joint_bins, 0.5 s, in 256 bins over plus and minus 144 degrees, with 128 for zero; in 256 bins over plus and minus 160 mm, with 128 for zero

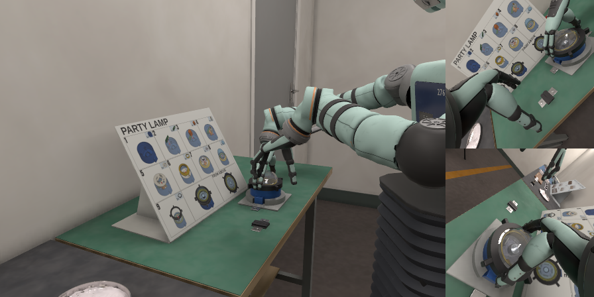R joints 55 54 -49 103 94 -67 9, 508 -129 60, -1 -1 -100, 48 88 -1, 81, tips 13 -15 101, 18 94 101, 4 93 104. L joints 71 53 -56 116 79 -85 72, 501 79 142, 0 0 -100, -87 50 0, 81, tips 12 8 104, 18 -86 105, 3 -86 105. Torso joints 221. Camera 582 876 401, 5 -97 -23, -100 -5 -1

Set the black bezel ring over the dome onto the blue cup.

128 122 125 137 103 99 202 255 128 128 128 128 128 128 128 128 128 128 128 128 128 128 128 128 253 128 128 128 128 128 128 128 128 128 128
